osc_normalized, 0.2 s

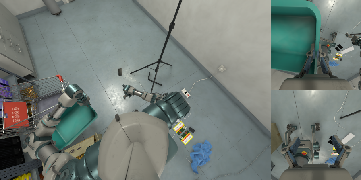R 381 -174 560, 0 -1 -100, 0 -100 1, 96. L 376 156 953, -3 13 -99, 22 -97 -13, 2. Base. Head -34 69. Camera 41 -32 1688, 30 -20 -93, -56 -83 0

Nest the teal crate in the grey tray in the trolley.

[0.000, 0.000, 0.000, 0.000, 0.000, 0.000, -1.00, 0.000, 0.002, 0.000, 0.000, 0.000, 0.000, 1.00, 0.295, 0.025, -0.004, 0.000, 0.000]
